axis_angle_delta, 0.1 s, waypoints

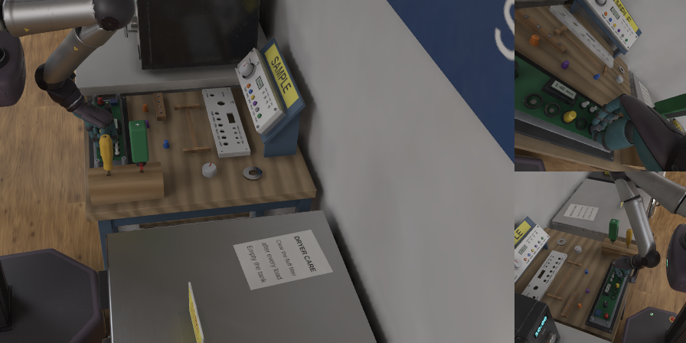R 325 -6 48, -2 -15 -99, 97 -24 2, 7, tips 14 35 125, 24 57 126, 6 57 126, -10 41 61, -22 41 55. Base. Camera 297 -1507 1209, 24 72 -65, 96 -27 5

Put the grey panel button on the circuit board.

position: 0.1 0.0 0.1; gripper: 1.1; thumb: 0.0 -0.3 0.0; index: 0.0 0.3 0.0; middle: 0.0 0.4 0.0; ring: 0.1 -0.1 0.1; little: 0.0 0.0 0.0
base: 0.0 0.0 0.0
